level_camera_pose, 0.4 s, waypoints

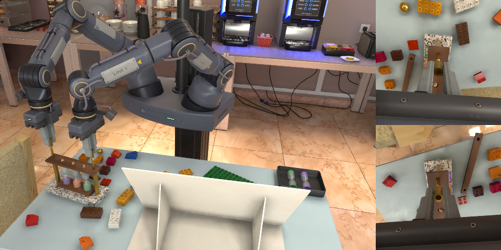R -443 546 866, 1 100 0, 35 0 94, 14. L -289 546 807, 0 100 0, -35 0 -94, 14. Base. Camera 742, 1 48 88, 100 -3 0
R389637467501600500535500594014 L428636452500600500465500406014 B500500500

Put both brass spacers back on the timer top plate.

R389640467501600500535500594000 L428640452500600500465500406000
